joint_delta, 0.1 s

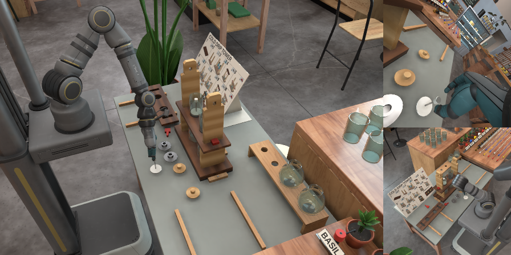R joints -35 46 -43 134 -17 20 121, 310 -153 90, -1 0 -100, -26 -97 0, 20, tips 13 17 105, 13 62 105, 5 37 62. Torso joints 576. Base. Camera 173 -1024 1011, 24 70 -67, 94 -34 -3

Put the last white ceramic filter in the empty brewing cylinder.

R512532519489511481508499t500500500i500500500m500500500 B500500500
